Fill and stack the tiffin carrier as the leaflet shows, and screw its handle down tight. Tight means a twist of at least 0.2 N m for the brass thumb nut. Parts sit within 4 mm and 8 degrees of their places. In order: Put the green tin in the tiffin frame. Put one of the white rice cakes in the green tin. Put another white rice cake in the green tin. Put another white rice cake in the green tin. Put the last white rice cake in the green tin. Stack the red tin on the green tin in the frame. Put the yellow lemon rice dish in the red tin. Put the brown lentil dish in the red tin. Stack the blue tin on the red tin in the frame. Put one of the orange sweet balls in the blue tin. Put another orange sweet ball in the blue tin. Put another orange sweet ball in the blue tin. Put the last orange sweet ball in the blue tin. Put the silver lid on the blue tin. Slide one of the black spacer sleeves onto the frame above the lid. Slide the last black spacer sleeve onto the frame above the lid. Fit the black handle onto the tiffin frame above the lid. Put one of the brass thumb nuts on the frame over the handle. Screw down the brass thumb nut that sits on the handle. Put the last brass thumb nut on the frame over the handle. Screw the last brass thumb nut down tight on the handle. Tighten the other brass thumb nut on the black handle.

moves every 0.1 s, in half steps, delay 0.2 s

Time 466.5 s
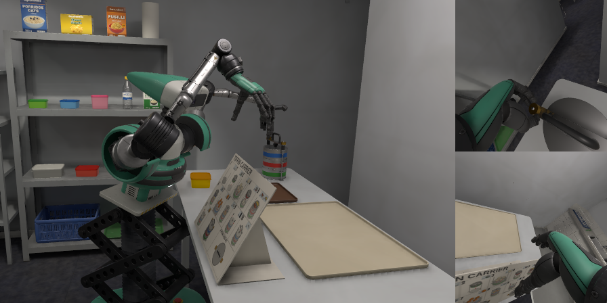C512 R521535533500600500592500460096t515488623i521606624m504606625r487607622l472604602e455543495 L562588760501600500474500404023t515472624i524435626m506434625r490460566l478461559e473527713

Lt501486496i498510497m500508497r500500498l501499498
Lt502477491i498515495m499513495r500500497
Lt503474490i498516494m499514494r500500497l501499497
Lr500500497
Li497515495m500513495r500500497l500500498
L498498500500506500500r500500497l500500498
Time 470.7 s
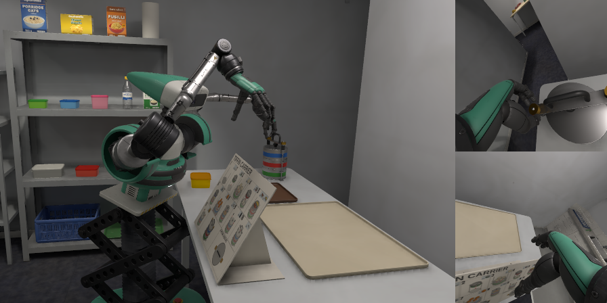C512 R521536532500600500592500460096t515488623i521606624m504606625r487607622l472604602e455543495 L563587760501600499425500433029t516474624i524430626m506432625r490458557l478459551e462536719

Lm500501500l500500502
Lr500500502l500500502
Lr500500502
Lr500500502l500500502
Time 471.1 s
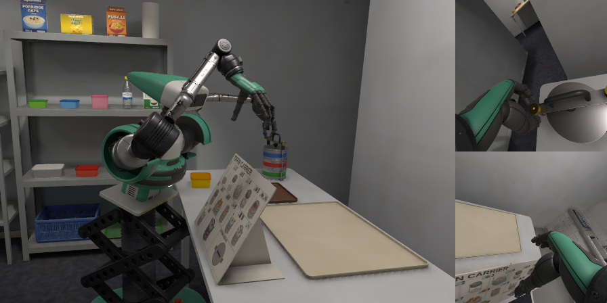C512 R521536532500600500592500460096t515488623i521606624m504606625r487607622l472604602e455543495 L562587760501600499425500433033t516477624i524429626m506430625r490460563l478460557e461536719

Lr500500502
L498488500
L498472500l501500501
L500460500
L500458500l501501501
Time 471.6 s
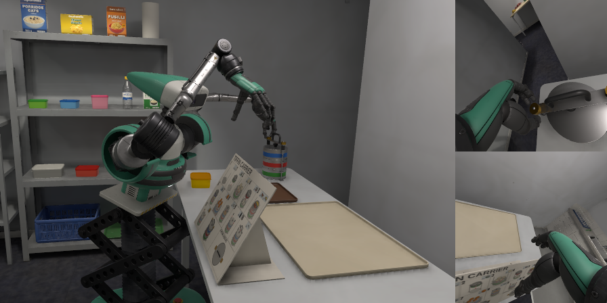C512 R521536532500600500592500460096t515488623i521606624m504606625r487607622l472604602e455543495 L562586760501600499425500433033t516477624i524429626m506430625r490460566l478460559e461536719

L500464498
L500470500
L500482500
L500492500
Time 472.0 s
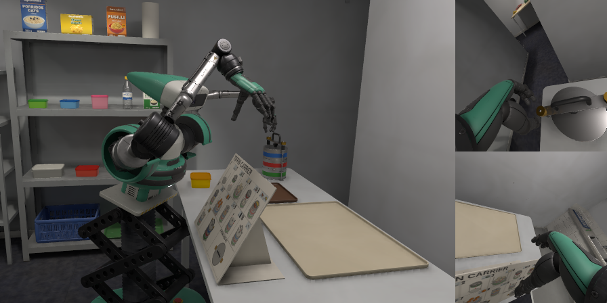C512 R521536532500600500592500460096t515488623i521606624m504606625r487607622l472604602e455543495 L562578760501600499425500433033t516477624i524429626m506430625r490460566l479461560e462535718

hold
hold
hold
Le497516509
L498500500e497536519
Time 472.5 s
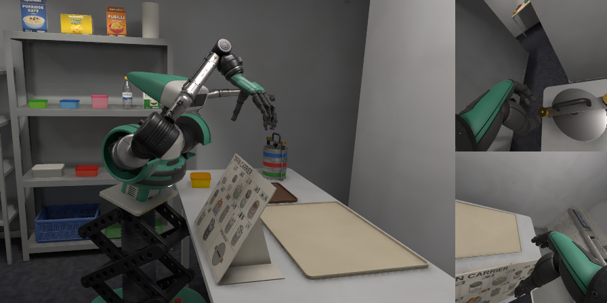C512 R521536532500600500592500460096t515488623i521606624m504606625r487607622l472604602e455543495 L562576760501600499425500433033t516477624i524429626m506430625r490460566l479461560e462534718

Le500548522
Le502550522
L500500500e506550521
Le507546517
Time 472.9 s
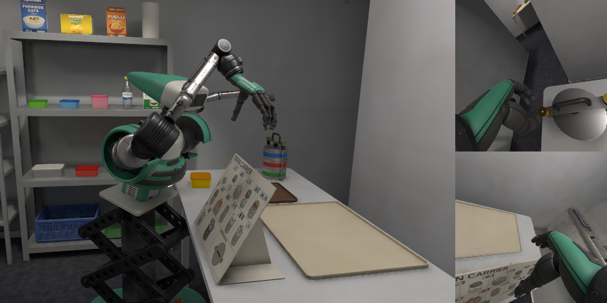C512 R521536532500600500592500460096t515488623i521606624m504606625r487607622l472604602e455543495 L562576760501600499425500433033t516477624i524429626m506430625r490460566l479461560e462540721

L500502500
hold
hold
L498498500
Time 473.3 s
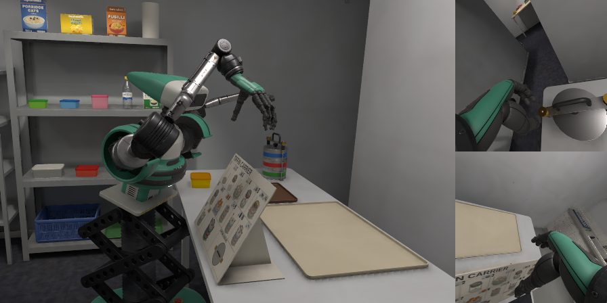C512 R521536533500600500592500460096t515488623i521606624m504606625r487607622l472604602e455543495 L562576760501600499425500434033t516477624i524429626m506430625r490460566l479461560e463549725

hold
L500494500
L503472491
L509450478500498500500t499501501m500499500
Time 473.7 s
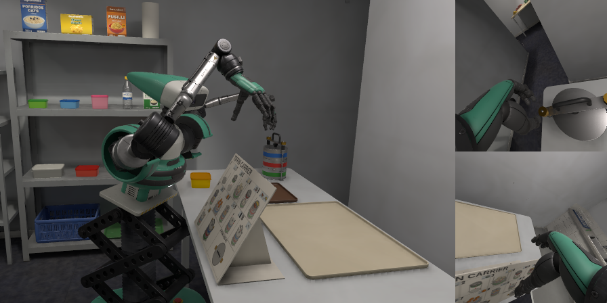C512 R521535532500600500592500460096t515488623i521606624m504606625r487607622l472604602e455543495 L562576760501600499425500433033t516477624i524429626m506430625r490460566l479461560e463549725

L522446450500492500500
L535456419500484500500
L544476397500482500500
L547496391500480500500e552494493
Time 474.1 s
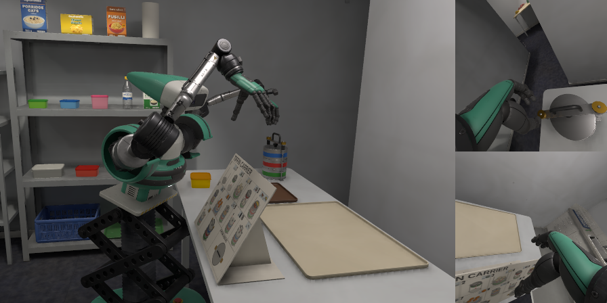C512 R521535533500600500592500460096t515488623i521606624m504606625r487607622l472604602e455543495 L566565750501600499430500429034t515478625i524429626m506429625r490460566l479461560e468545723

L544520399500482500500
L537540417500484500500
L523556445
L513560469
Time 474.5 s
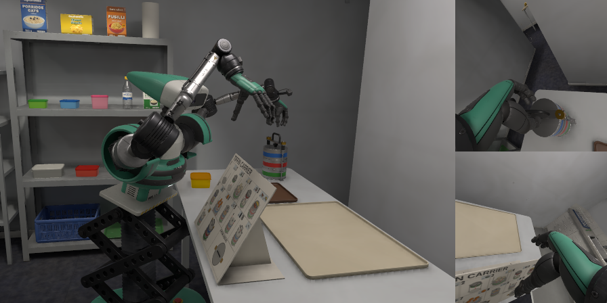C512 R521536532500600500592500460096t515488623i521606624m504606625r487607622l472604602e455543495 L574567731501600500439500421034t515478625i524429626m506429625r490460566l479461560e476545722

L504552489
L499540496
L498520500
L500506500
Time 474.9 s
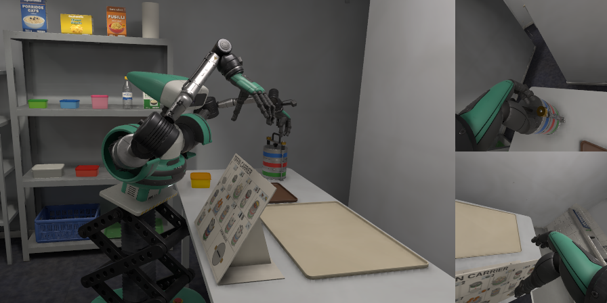C512 R521536532500600500592500460096t515488623i521606624m504606625r487607622l472604602e455543495 L577579725501600500441500420034t515478625i524429626m506429625r490460566l479461560e479547722

hold
hold
L500516500t500498500i499501500m500502500
L500532500
L500532500
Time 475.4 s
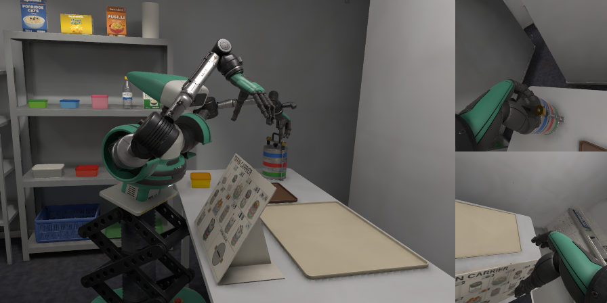C512 R521536532500600500592500460096t515488623i521606624m504606625r487607622l472604602e455543495 L577581725501600500441500420034t515478625i524429626m506429625r490460566l479461560e478547723

L500522500
L500510500
hold
hold
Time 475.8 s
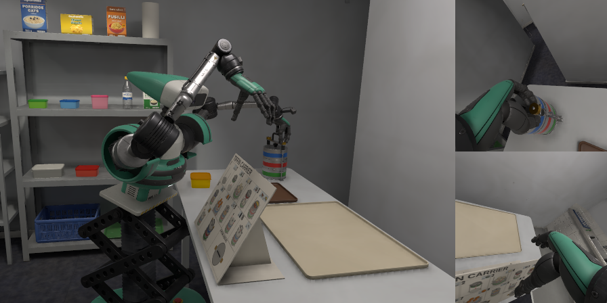C512 R521536532500600500592500460096t515488623i521606624m504606625r487607622l472604602e455543495 L577587725501600499440500420031t515476625i523430626m506431625r490460566l479461560e477547723

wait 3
L500498500
hold
hold
L500500500t500496500i500504500m500503500
Lt500493500i500506500m500505500
Li500507500m500505500
Lt500494500i500502500m500501500
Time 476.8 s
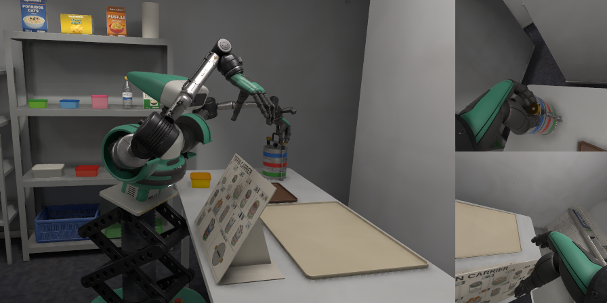C512 R521536532500600500592500460096t515488623i521606624m504606625r487607622l472604602e455543495 L577587725501600499440500420027t515474625i523432626m506432625r490460566l479461560e477547723

Lt500493498i500505499m500503499
Lt501483494i499509497m500508497r500500498l500500498
L500500500t502475490i498515495m499513495r500500497
Lt502473489i498515494m499513494r500500497l501500497
Li498515495m499513495r500500497
Lr500500497l501499497
L500498500r500500497
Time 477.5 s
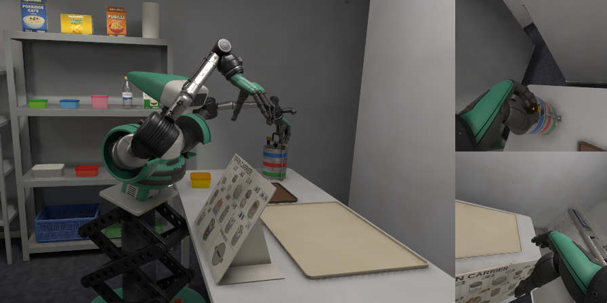C512 R521536532500600500592500460096t515488623i521606624m504606625r487607622l472604602e455543495 L577587725501600499441500420019t516469624i524436625m506436625r490460563l479461557e478547723

L500498500500510500500i497515495r500500497l500500498
L500498500500522500500r500499497l500500498
L500498500500528500500
L498498500500528500500
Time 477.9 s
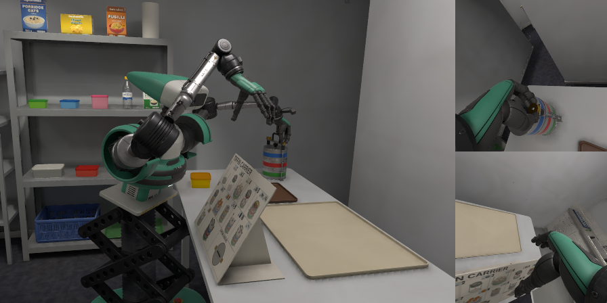C512 R521536532500600500592500460096t515488623i521606624m504606625r487607622l472604602e455543495 L577587724501600500437500423018t516469624i524436625m505436625r490460559l479460554e477547723

L498498500500522500500r500499498l500499498
L500498500500514500500
L500498500500510500500t499476491i498514495m501510495
L500498500500510500500t499473490i498515495m501511495r499499499l500499499
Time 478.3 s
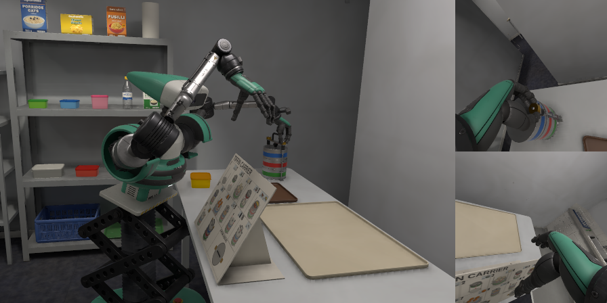C512 R521535533500600500592500460096t515488623i521606624m504606625r487607622l472604602e455543495 L577587725500600500424500435018t517469624i524436626m505436625r490459557l479460552e473547723

L500498500500510500500r499498499
L500498500500510498500t498473490
L500498498500518498500
L502498498500524500500
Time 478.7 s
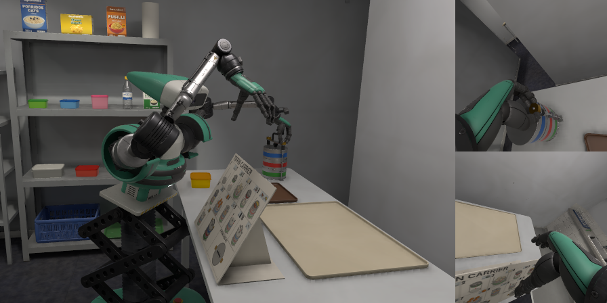C512 R521535533500600500592500460096t515488623i521606624m504606625r487607622l472604602e455543495 L577587725500600500420500440018t518469624i524436626m506437625r490457556l478458551e472547724

L502498498500520500500
L502498498500514500500
L502498498500512500500
L502498498500510500500t497473490
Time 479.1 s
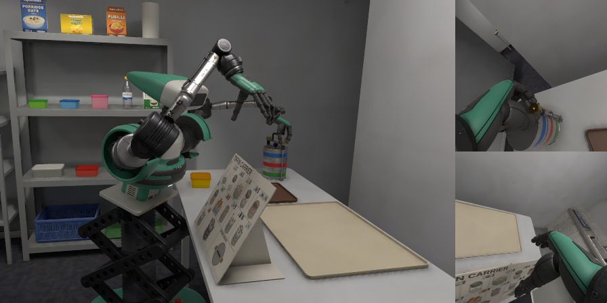C512 R521535533500600500592500460096t515488623i521606624m504606625r487607622l472604602e455543495 L577587725501600500413501451018t518469625i524436626m506437625r490457556l478458551e470548724

L500498498500510500500
L500498498500510500500
L502498498500510500500
L502498498500510500500t496474489
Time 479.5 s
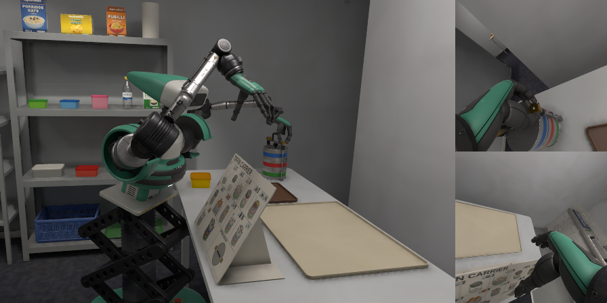C512 R521535533500600500592500460096t515488623i521606624m504606625r487607622l472604602e455543495 L577587725501600500409501459018t518469625i524436626m506437625r490457556l478458551e469548724

L502498498500510500500
L502498498498510500500
L500500500500498500500
hold
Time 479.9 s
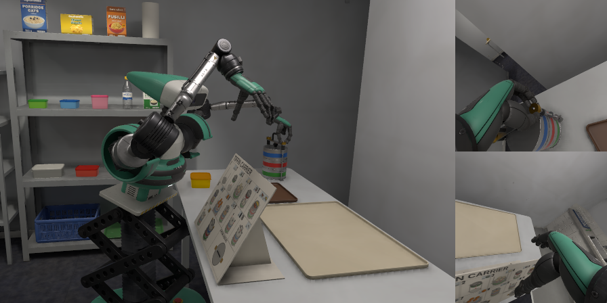C512 R521535533500600500592500460096t515488623i521606624m504606625r487607622l472604602e455543495 L577587725500600500407500464018t517469624i524436626m506437625r490457556l478458551e469549724

hold
hold
hold
L500498498500512500500
L500498498500524500500
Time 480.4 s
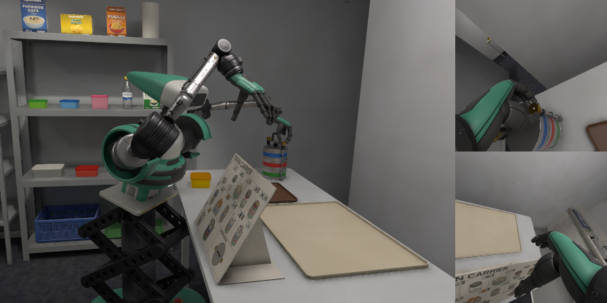C512 R521536532500600500592500460096t515488623i521606624m504606625r487607622l472604602e455543495 L577587725501600500407500462018t516469624i524436625m506437625r490457556l478458551e469549724

L500498498498528500500
L502498498498528500500
L502498498500522500500
L500498498500516500500
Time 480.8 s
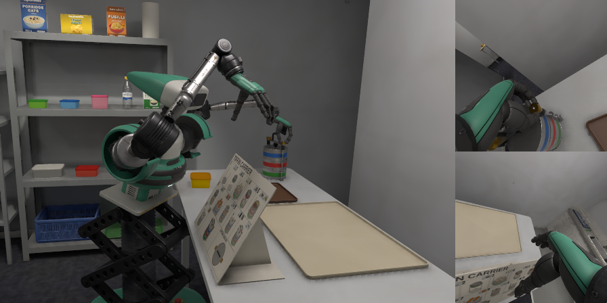C512 R521535533500600500592500460096t515488623i521606624m504606625r487607622l472604602e455543495 L577587725500600499403500477018t516469624i524436626m506437625r490457556l478458551e468551725

L500498498500512500500
L500498498500510500500
L500498498500510500500
L500498498500510500500
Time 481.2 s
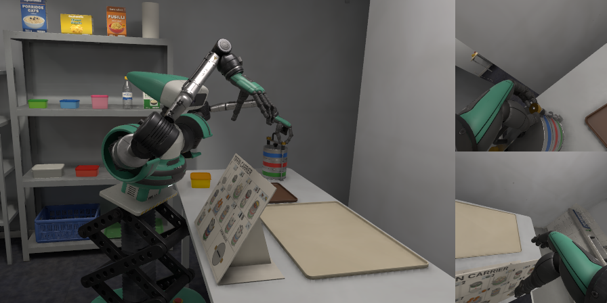C512 R521535533500600500592500460096t515488623i521606624m504606625r487607622l472604602e455543495 L577587725500600499401500487018t516469624i524436626m506437625r490457556l478458551e469552725

hold
hold
L500498498500512500500
L500498498500524500500
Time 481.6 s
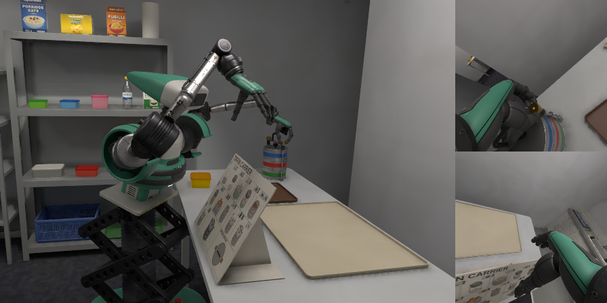C512 R521535533500600500592500460096t515488623i521606624m504606625r487607622l472604602e455543495 L577587725501600499400501492018t516469624i524436626m506437625r490457556l478458551e469552725

L500498498500530500500t496474490m500510496
L499498496500528500500
L499498496500518500500
hold
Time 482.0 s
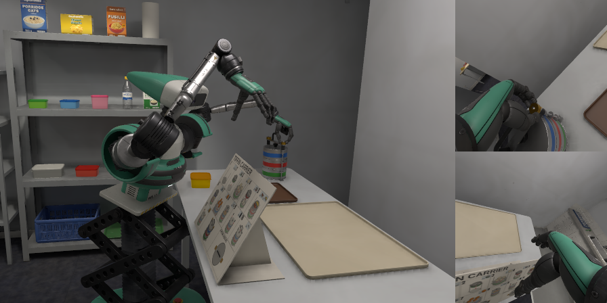C512 R521535533500600500592500460096t515488623i521606624m504606625r487607622l472604602e455543495 L577587725501600499400501506018t516469624i524436626m506437625r490457556l478458551e470554726

hold
L500498498500512500500
L500498498500522500500
L499498496500518500500
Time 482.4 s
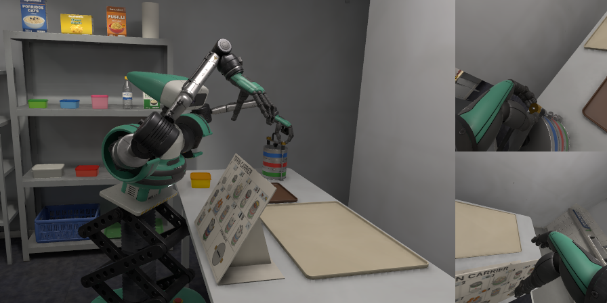C512 R521535533500600500592500460096t515488623i521606624m504606625r487607622l472604602e455543495 L577587725501600499401501513018t515469624i524436626m506437625r490457556l478458551e470555726

hold
hold
hold
L500498498498514500500
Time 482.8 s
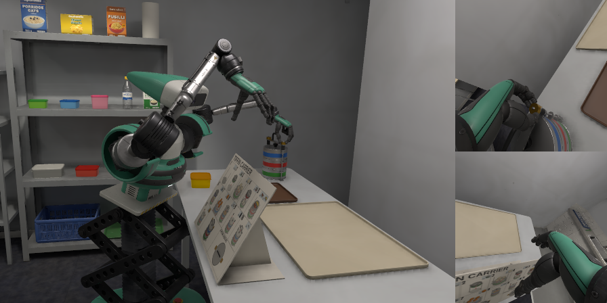C512 R521535533500600500592500460096t515488623i521606624m504606625r487607622l472604602e455543495 L577587725501600500403501523018t515469624i524436626m506437625r490457556l478458551e472557726

L500498498498524500500
L499500496500518500500
hold
L499498496
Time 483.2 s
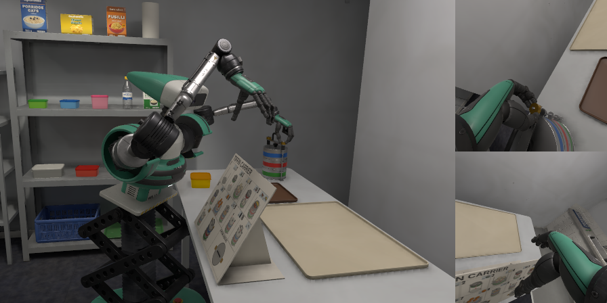C512 R521535533500600500592500460096t515488623i521606624m504606625r487607622l472604602e455543495 L577587725501600499405501533018t515469624i524436626m506437625r490457556l478458551e473558726

hold
Lt497480493i498512496m500507497
L499498496500496502500t499493498i499504499m500502499
L499496496500494502500t500501500i500499500m500499500
L500496498500496500500t500501500i500499500m500499500
Lt500501500i500498500m500498500
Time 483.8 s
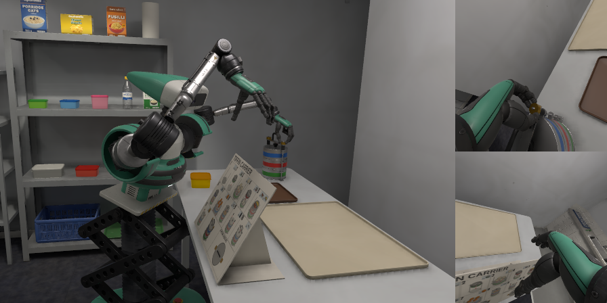C512 R521535533500600500592500460096t515488623i521606624m504606625r487607622l472604602e455543495 L577587725501600499405501532019t515470624i524436626m506437625r490457556l478458551e473558726

Lt500501500i500497500m500498500
Lt500505500i500494500m500494500r500501501l500501501
L498500500i500496500r500501502
Lt500503500m501497500r500502506l500501504
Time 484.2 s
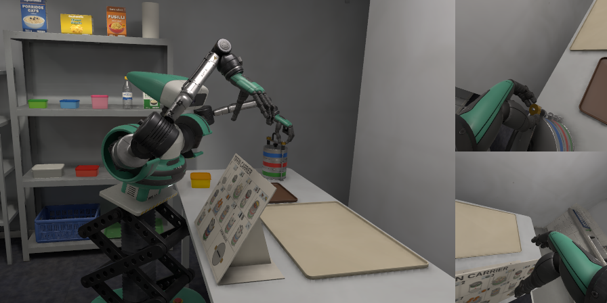C512 R521535532500600500592500460096t515488623i521606624m504606625r487607622l472604602e455543495 L577587725501600499405501531024t515473625i524434626m506434625r490457556l478458551e473558726

L500500500500492500500t500498500i500502500m501502500r500501504
L500500500500456500500r500503504l501501506
L498500500500418502500r500502503
L498498498500400500500r500501503l501501504
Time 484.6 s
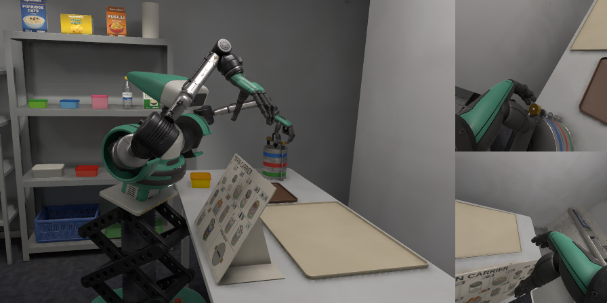C512 R521536532500600500592500460096t515488623i521606624m504606625r487607622l472604602e455543495 L577587725501600499404501529032t515477625i524430626m506430625r490459560l478460554e473557726

L499496496500398498500e500458488
L502498498502396500500t500501500i500499500m500498500r500499502
L502502500502392500500
L502502500502416498500
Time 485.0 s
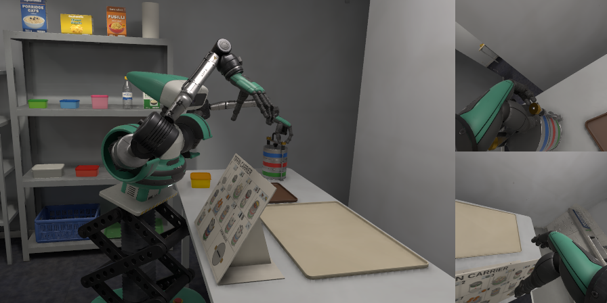C512 R521535532500600500592500460096t515488623i521606624m504606625r487607622l472604602e455543495 L577587724500600499407500464028t515475625i524432626m507432625r490461564l479461559e469548724

L500500500500460500500r500500501
hold
hold
L498500500500500500500t500498500i500501500
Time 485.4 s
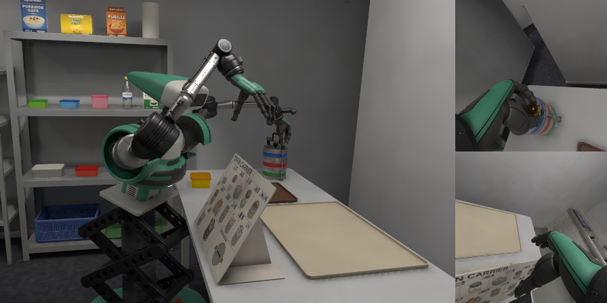C512 R521536532500600500592500460096t515488623i521606624m504606625r487607622l472604602e455543495 L577587725501600499441500419030t515475625i524431626m507430625r490460566l479461559e477546722

L500502500t500494500i500506500m500505500
hold
Lt500494500i500506500m500505500
Lt500499499i500502499m499500500
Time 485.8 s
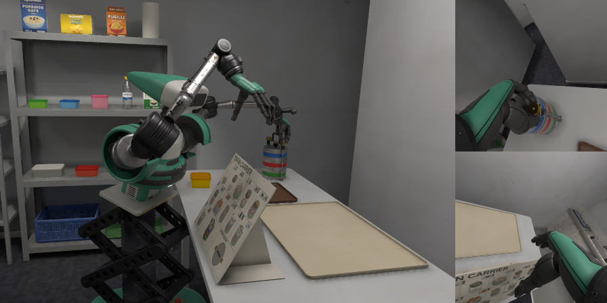C512 R521536532500600500592500460096t515488623i521606624m504606625r487607622l472604602e455543495 L577587725501600499441500419026t515473625i524433626m507431625r490460566l479461559e477546722

Lt501488496i499507498m499504498r500499499l500500499
Lt502479492i498511496m499509496r500500497l500500497
Lt503473490i497515495m500512495l501500497
Lr500500497
Lr500500497l501499497
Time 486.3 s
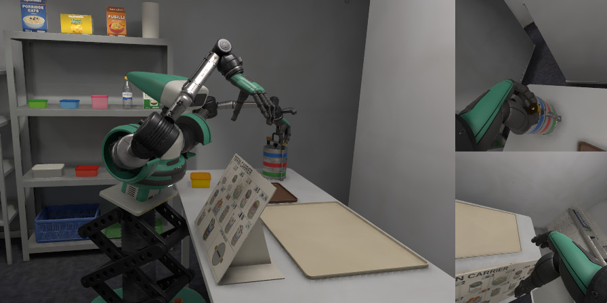C512 R521536532500600500592500460096t515488623i521606624m504606625r487607622l472604602e455543495 L577588725500600499441500419019t515470624i524436625m506435625r490460565l479461558e478546722

hold
L498498500500508500500r500500497l500500498
L498498500500518500500r500499497l500500498
L498498500500526500500
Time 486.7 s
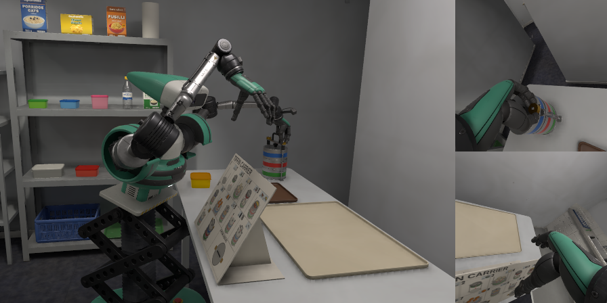C512 R521536532500600500592500460096t515488623i521606624m504606625r487607622l472604602e455543495 L577588725500600499441500420019t515469624i524436625m506436624r490460561l479460554e477546722

L498498500500528500500
L500498500500528500500r500499498l500499499
L500498500500528500500
L500498498500528500500t498475490m500509496r500499499l500499499
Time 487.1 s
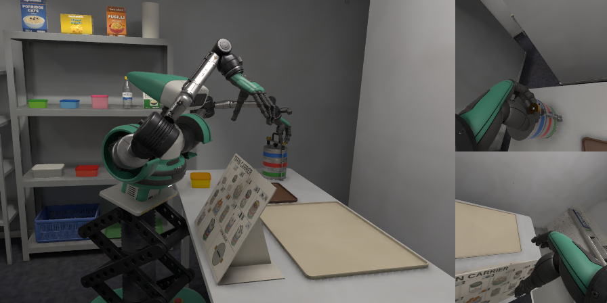C512 R521535533500600500592500460096t515488623i521606624m504606625r487607622l472604602e455543495 L577588725500600499427500432018t518469624i523436625m506437624r490459558l479460553e474546723

L500498498500528500500
L500498498500530500500t496475491r499499499l500499499
L502498498500530498500
L500498498500496500500t493476491i499516495m500508497r500499499
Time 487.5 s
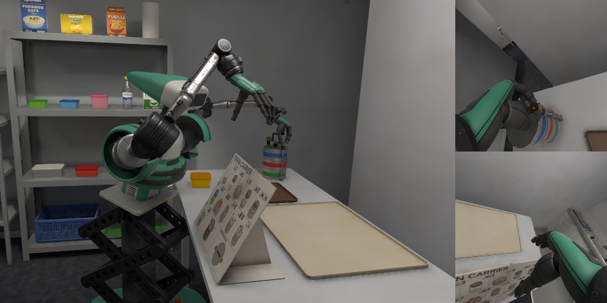C512 R521535533500600500592500460096t515488623i521606624m504606625r487607622l472604602e455543495 L577588725500600500413500450018t521469624i523435626m506438624r490458556l478459551e470547724

hold
Lt492476491r500499500
hold
L500500500
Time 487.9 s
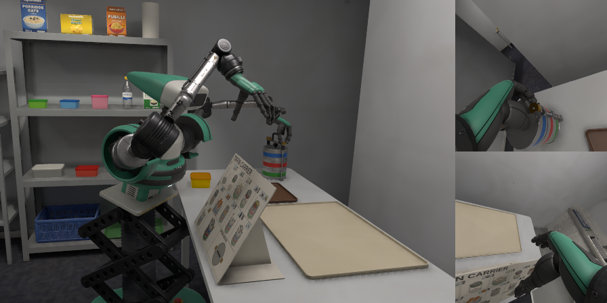C512 R521536532500600500592500460096t515488623i521606624m504606625r487607622l472604602e455543495 L577587725500600500414500449017t519469624i525435626m505437624r490457556l478458551e470546724

L500500500500502500500t493476490i497515495
L500498500500512500500
L502498498500522500500
L502498498498528498500t492476490
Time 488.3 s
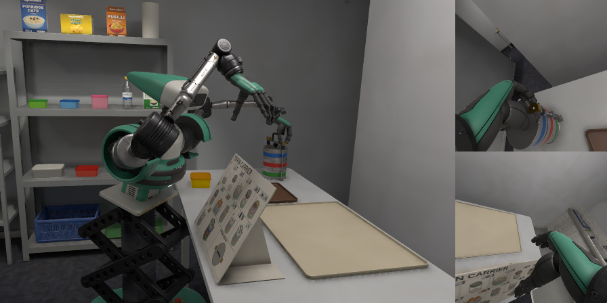C512 R521536532500600500592500460096t515488623i521606624m504606625r487607622l472604602e455543495 L577587725500600500413500451018t519469624i524435626m505437624r490457556l478458551e470547724

L500498498498530498500
L500498498500530500500
L502498498500530500500
L502498498500520500500
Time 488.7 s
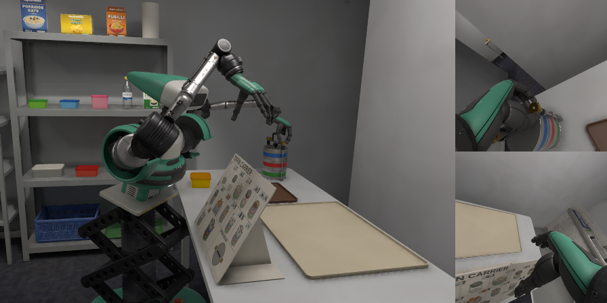C512 R521535533500600500592500460096t515488623i521606624m504606625r487607622l472604602e455543495 L577587725501600499406501467018t518469624i524435626m505437624r490457556l478458551e468548724

Lt491476490
hold
L500498498500500500500
hold
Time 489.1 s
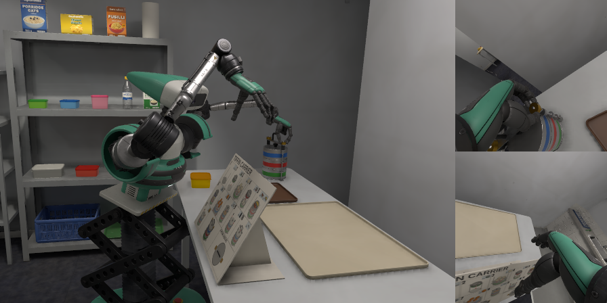C512 R521535533500600500592500460096t515488623i521606624m504606625r487607622l472604602e455543495 L577587725501600500403501477018t517469624i524435626m505438624r490457556l478458551e468550725

hold
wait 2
L502498498500498500500t496484495i499510497m501505498
L502496498500494500500t498496499i500502499m500501499
Lt500501500i500499500m500499500
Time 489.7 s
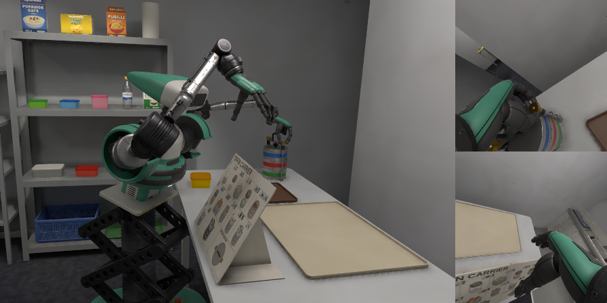C512 R521535533500600500592500460096t515488623i521606624m504606625r487607622l472604602e455543495 L577587725501600500403501476018t517469624i524435626m505437624r490457556l478458551e468549725

Lt500501500i500498500m500498500
Lt500501500i500498500m500498500
Lt500501500i500497500m500498500
Lt499505500i500496500m500495500r500501502l500501501
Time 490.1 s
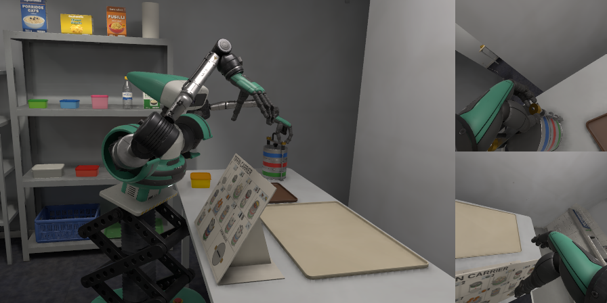C512 R521536532500600500592500460096t515488623i521606624m504606625r487607622l472604602e455543495 L577587725501600500404501473023t517472625i524434626m505435625r490457556l478458551e468549725

Lm501495500r500503503l501503503
Lt499503500r500501505l500501504
L498494500t499501500i499500500r500501503l500501503
L498472500r500500502l500499504
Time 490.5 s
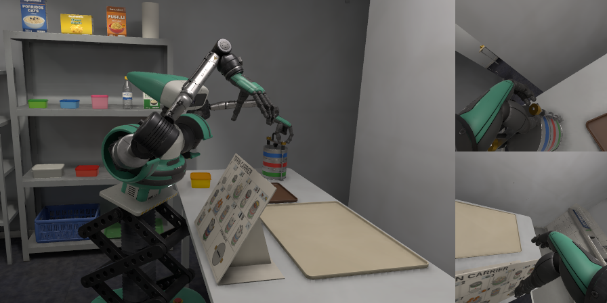C512 R521536532500600500592500460096t515488623i521606624m504606625r487607622l472604602e455543495 L577587725501600500404501474032t516476625i524430626m505430625r490459558l478460553e468549725

L496446501r500500502l501501504
L477430508r500500502l501501504
L452426518500504500500t500503500i500497500m500498501r500500502
L426436529498520500500t500508500i500492500m500492501r500500502
